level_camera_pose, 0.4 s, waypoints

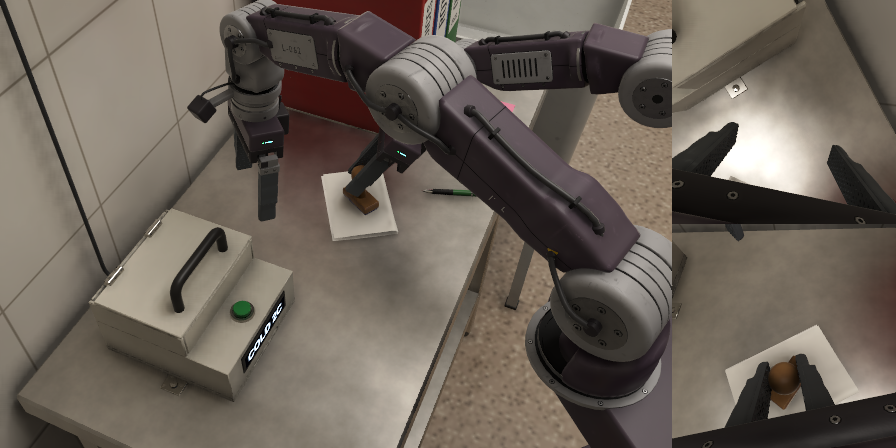R 33 800 823, -51 86 6, 11 0 99, 29. L -121 760 766, -8 100 -3, -37 0 93, 104. Camera 856, 0 74 67, 100 0 0
R508700456449586506511500599029 L470690441492600497463500593104

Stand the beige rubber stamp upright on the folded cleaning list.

R508701456449586506511500599000
